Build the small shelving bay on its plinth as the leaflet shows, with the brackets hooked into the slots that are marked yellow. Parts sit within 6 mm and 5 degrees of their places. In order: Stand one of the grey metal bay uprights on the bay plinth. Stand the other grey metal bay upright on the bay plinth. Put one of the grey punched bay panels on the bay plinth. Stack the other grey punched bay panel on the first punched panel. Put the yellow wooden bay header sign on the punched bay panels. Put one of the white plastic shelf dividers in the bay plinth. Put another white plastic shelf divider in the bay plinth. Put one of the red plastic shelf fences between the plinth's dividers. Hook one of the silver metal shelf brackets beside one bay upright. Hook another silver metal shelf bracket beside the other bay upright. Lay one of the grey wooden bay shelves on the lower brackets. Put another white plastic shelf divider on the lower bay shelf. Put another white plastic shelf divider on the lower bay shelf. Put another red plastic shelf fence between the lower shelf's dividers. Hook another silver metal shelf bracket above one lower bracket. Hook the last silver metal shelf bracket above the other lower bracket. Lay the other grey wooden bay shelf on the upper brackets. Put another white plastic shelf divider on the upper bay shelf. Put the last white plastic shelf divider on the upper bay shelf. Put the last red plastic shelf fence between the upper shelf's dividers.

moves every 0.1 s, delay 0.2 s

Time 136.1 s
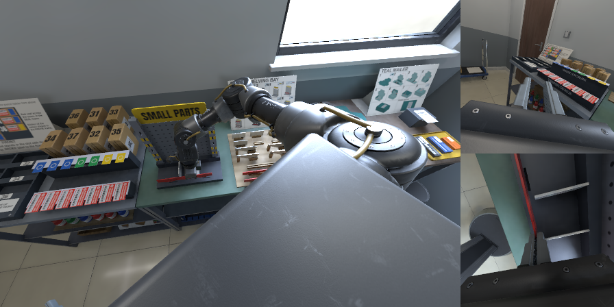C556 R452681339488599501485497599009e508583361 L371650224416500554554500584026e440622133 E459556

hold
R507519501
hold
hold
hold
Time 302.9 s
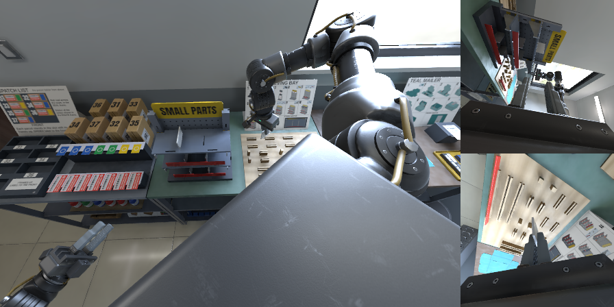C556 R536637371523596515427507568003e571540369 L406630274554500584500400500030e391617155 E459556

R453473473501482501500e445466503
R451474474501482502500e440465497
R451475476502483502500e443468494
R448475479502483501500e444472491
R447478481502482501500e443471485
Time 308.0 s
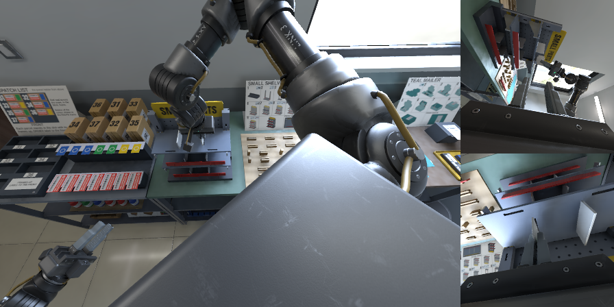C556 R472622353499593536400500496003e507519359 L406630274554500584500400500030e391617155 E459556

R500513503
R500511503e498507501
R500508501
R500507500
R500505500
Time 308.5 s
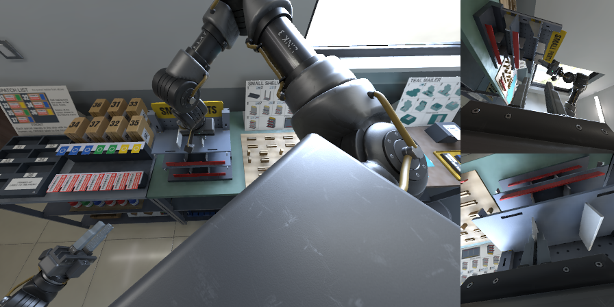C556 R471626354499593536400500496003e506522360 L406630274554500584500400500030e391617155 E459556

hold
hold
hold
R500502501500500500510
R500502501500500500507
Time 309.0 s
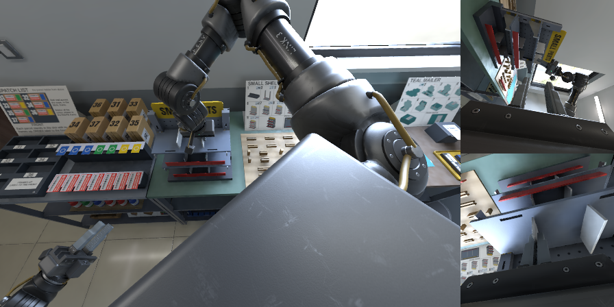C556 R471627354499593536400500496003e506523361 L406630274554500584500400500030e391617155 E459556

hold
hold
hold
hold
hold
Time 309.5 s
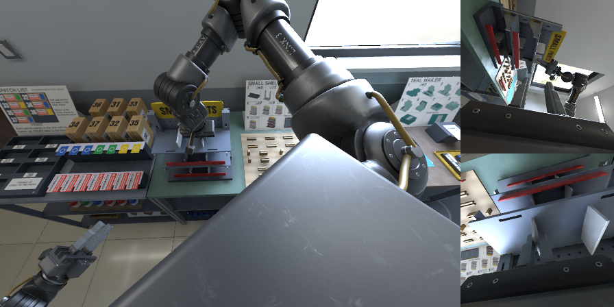C556 R471628354499593536400500496010e506523360 L406629274554500584500400500030e391617155 E459556

hold
R500488495500500500516
R502476490500501500500
R509469487499506500500
R518472488497513500500
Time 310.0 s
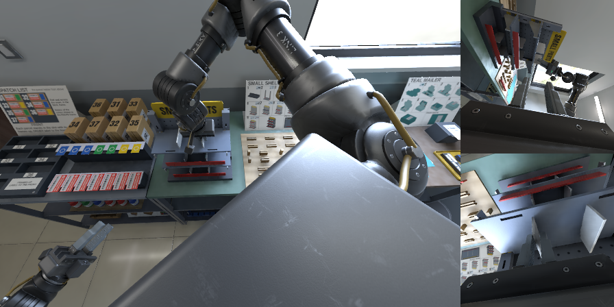C556 R472623353499593536400500496026e506520359 L406630274554500584500400500030e391617155 E459556

R530485493497518500500
R539499498496519500500e521495506
R545512501496520499500
R546517502497520499500
R546522501497520499500
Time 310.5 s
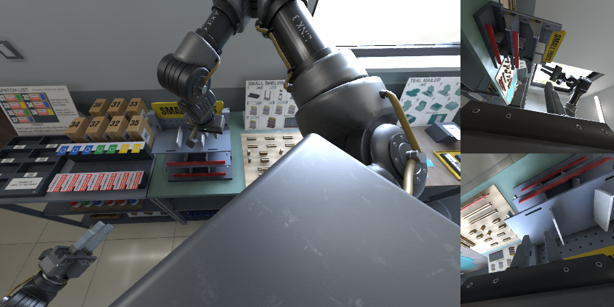C556 R486618350508595530403500523026e515514361 L406630274554500584500400500030e391617155 E459556

R545524500497520499500
R544526499498520499500
R546528498498520499500
R546530498499519500500
R545530497499519500500
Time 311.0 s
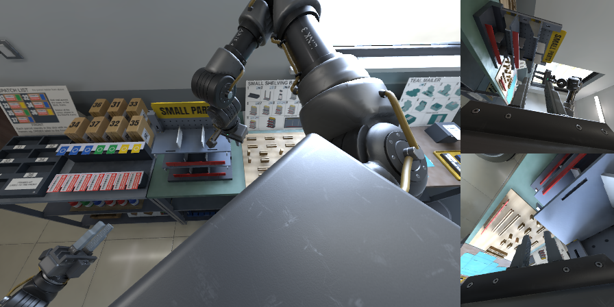C556 R508630350518596522416503555026e528526368 L406630274554500584500400500030e391617155 E459556

R545531495499519499500e530527509
R545531494499520499500e534529507
R545532492499520500500e543537505
R544533490499520500500e547540503
R544534490500520500500e550540499
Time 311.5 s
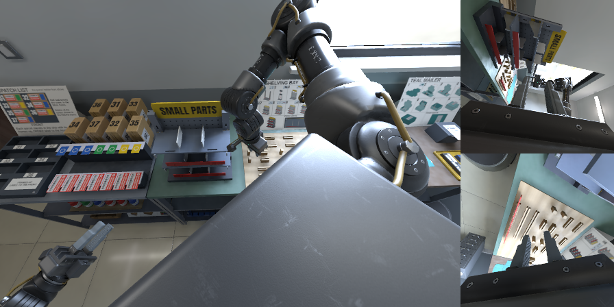C556 R531646347524596513439505579026e545541373 L406630274554500584500400500030e391617155 E459556

R544535489500520500500e552540493
R543535487500520500500e555540488
R541535486501519501500e553535484
R539538485501519501500e552534480
R535540486501519501500e547532478
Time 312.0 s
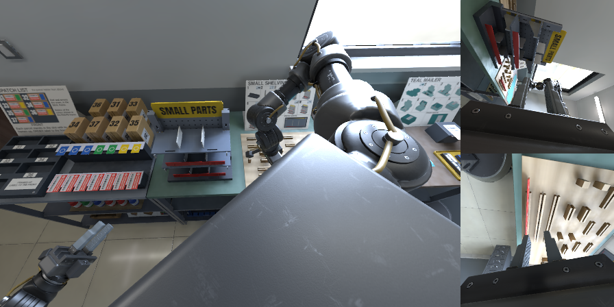C556 R552663341527596504469505595026e571560369 L406629274554500584500400500030e391617155 E459556

R528540489501518501500e536528480
R520536492502515501500e522522485
R510523496501509501500
R503509498500504501500
hold
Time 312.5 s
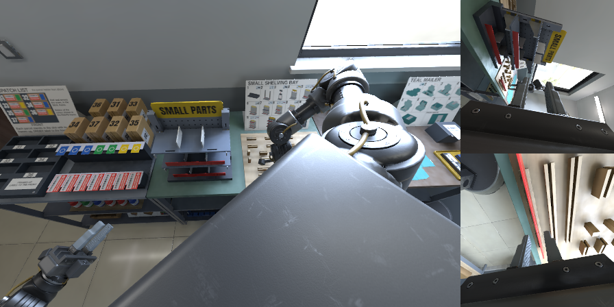C556 R564681336527596499495503600026e585572361 L406629274554500584500400500030e391617155 E459556

hold
hold
hold
R503512500
R505524499
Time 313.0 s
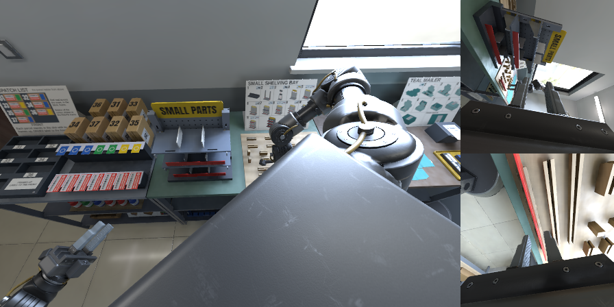C556 R564681336526597498496503600026e586572361 L406629274554500584500400500030e391617155 E459556

R507528499
R506523500
R504514500
R501505500
hold
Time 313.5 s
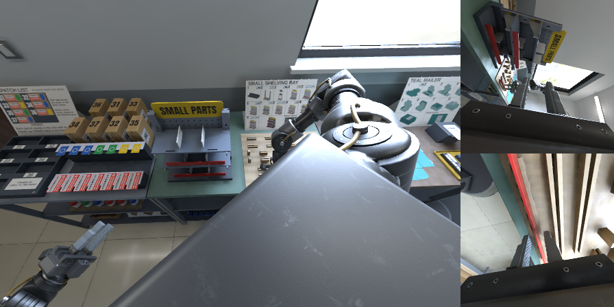C556 R567691336526597498496503600026e585578359 L406629274554500584500400500030e391617155 E459556

R499499500501500500474
hold
hold
hold
hold
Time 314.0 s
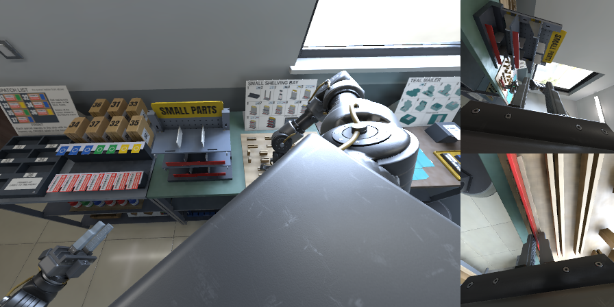C556 R567691336526597499496502600003e585578360 L406630274554500584500400500030e391617155 E459556

hold
R500487500
R499473500
R491461499498500500500
R481458498497501499500
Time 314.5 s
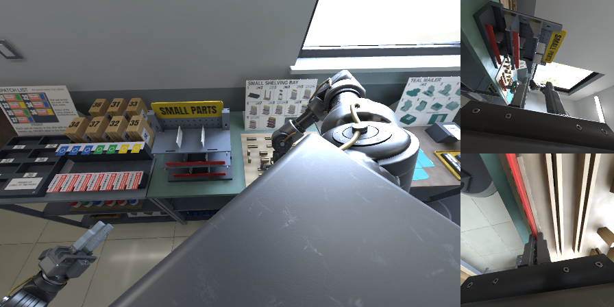C556 R566687336526597499496502600003e587575359 L406629274554500584500400500030e391617155 E459556

R467459498496501498500e473485517
R455462497496501498500
R449465496496500497500
R447467494496500498500e439485521
R447468493497500498500e432478519
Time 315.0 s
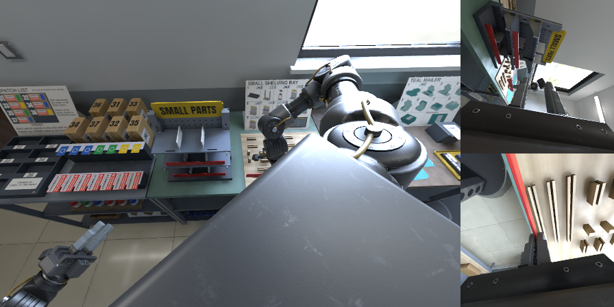C556 R550668335527596493497508600003e574568366 L406629274554500584500400500030e391617155 E459556

R447468493e431472515
R446468493499500499500e434472509
R446469494e436465504
R447469494e442466500
R448468495e448467494
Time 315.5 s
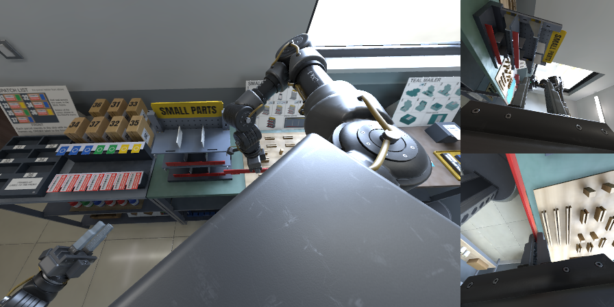C556 R524652332529595490498511599003e542556373 L406630274554500584500400500030e391617155 E459556

R447467496500500500500e450462491
R447467499501500500500e453461488
R447468502502500500500e457465485
R447468504503500501500
R447469507503500501500e463466480
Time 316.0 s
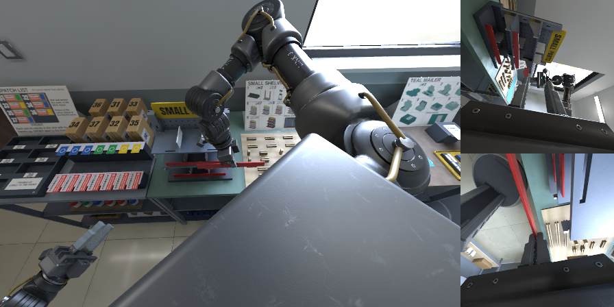C556 R498636331529595492498510600003e518538368 L406630274554500584500400500030e391617155 E459556

R448470511504500501500e464465477
R448472516505499501500e468467477
R450476520505499502500e471478478
R457489524505499502500
R467501525505499502500
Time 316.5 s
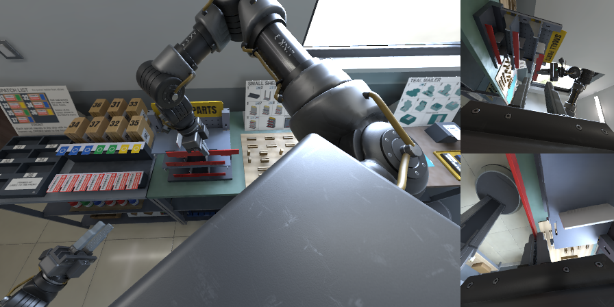C556 R470621338527596499497502600003e501523358 L406630274554500584500400500030e391617155 E459556

R482506518
R494504508502500501500
hold
hold
hold
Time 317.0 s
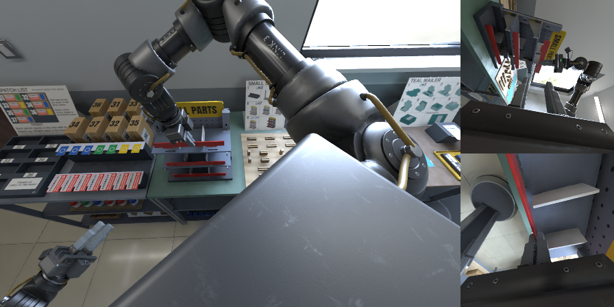C556 R463623343526596503496498600003e496523355 L406630274554500584500400500030e391617155 E459556

hold
R500500501
R500504501
R501512501
R501516500
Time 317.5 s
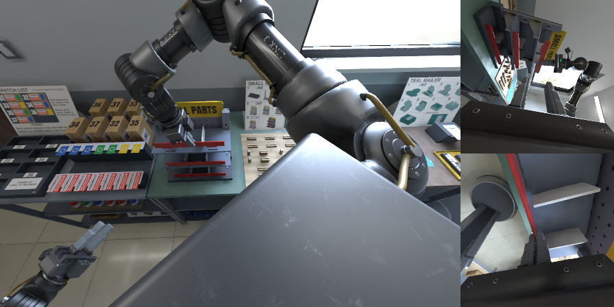C556 R463623344526597503496498600003e496524355 L406630274554500584500400500030e391617155 E459556

R500514500
R499509501
R500508500
R501506500
hold
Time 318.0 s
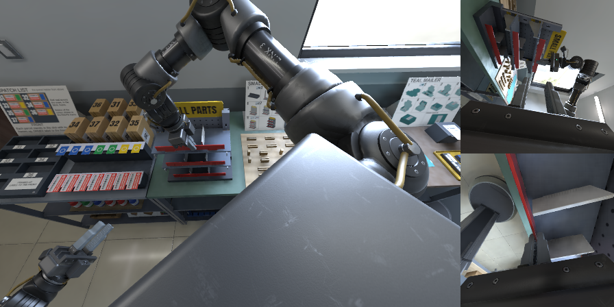C556 R463629344526597503496498600003e495528356 L406630274554500584500400500030e391617155 E459556

hold
R500501500500500500510
R500501500500500500507
hold
hold
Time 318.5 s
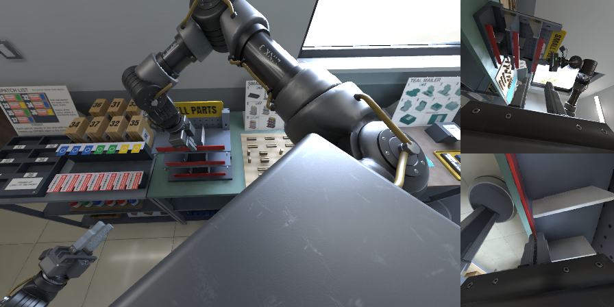C556 R463630344526597503496498600010e494529356 L406630274554500584500400500030e391617155 E459556

hold
hold
R497488499500500500517
R496475499500500500540
R501463495500500500540e507471495
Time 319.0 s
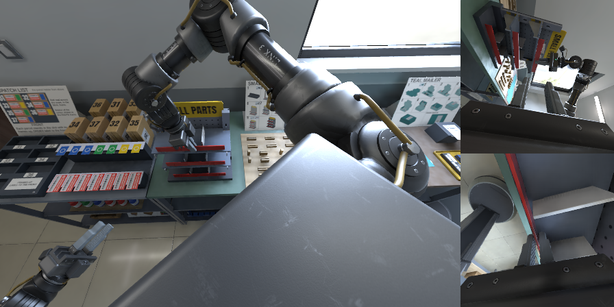C556 R463629344526597503496498600010e494528356 L406630274554500584500400500030e391617155 E459556

R511458491500500500540e514461494
R522457488e521456494
R530458486e527459497
R533459485e531464499
R532460486
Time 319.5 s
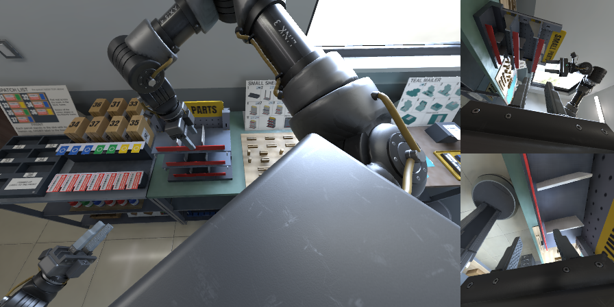C556 R469609340526597504496497600060e502510353 L406629274554500584500400500030e391617155 E459556

R529465489
R524471492e526475495
R515483495e515483494
Re506491496
hold
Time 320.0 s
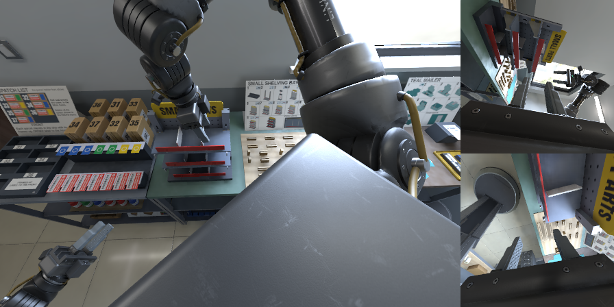C556 R482594334525597504496497600060e515497352 L406629274554500584500400500030e391617155 E459556

hold
hold
hold
hold
hold
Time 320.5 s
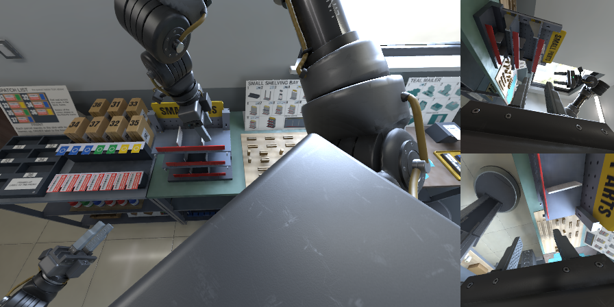C556 R482594334526597503496498600060e516497351 L406630274554500584500400500030e391617155 E459556

hold
hold
hold
hold
hold
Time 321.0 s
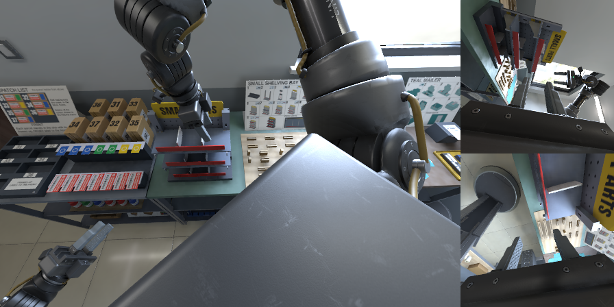C556 R482594334526597503496498600060e516497351 L406630274554500584500400500030e391617155 E459556

hold
hold
hold
hold
hold
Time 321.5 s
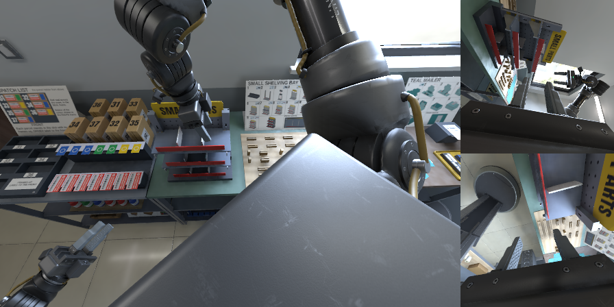C556 R482594334526597503496498600060e516497352 L406630274554500584500400500030e391617155 E459556

done
